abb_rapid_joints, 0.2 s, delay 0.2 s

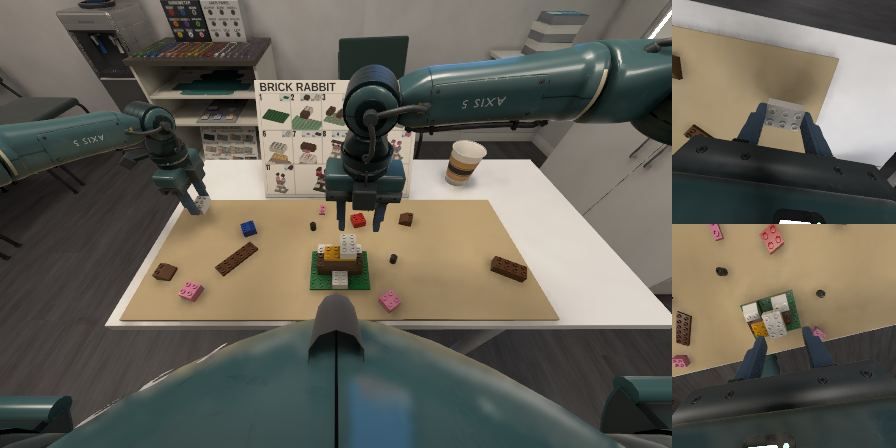R joints 105 23 -100 108 -78 82 85, 391 -41 891, 0 0 -100, -4 -100 0, 50. L joints 91 49 -105 74 -85 77 -69, 545 346 793, 0 0 -100, 100 -6 0, 47. Torso joints 289. Base. Head 0 49. Camera 107 1 1214, 66 0 -75, 0 -100 0
T_ROB_R: MoveAbsJ [104.8,23.2,-100.0,108.1,-78.4,82.2,85.5], vmax, fine, tool0;
T_ROB_R: g_MoveTo 50.0;
T_ROB_L: MoveAbsJ [91.5,48.7,-104.6,73.9,-85.3,77.2,-68.7], vmax, fine, tool0;
T_ROB_L: g_MoveTo 46.6;
Set_torso [289.5];
Set_base [0.0,0.0,0.0];
Set_head [0.1,49.0];

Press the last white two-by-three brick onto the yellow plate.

T_ROB_R: MoveAbsJ [105.6,38.9,-101.8,116.6,-80.2,83.1,85.3], vmax, fine, tool0;
T_ROB_R: g_MoveTo 71.6;
T_ROB_L: MoveAbsJ [94.4,46.8,-105.0,90.3,-86.9,78.4,-49.5], vmax, fine, tool0;
T_ROB_L: g_MoveTo 36.6;
Set_torso [292.4];
Set_head [0.0,49.0];
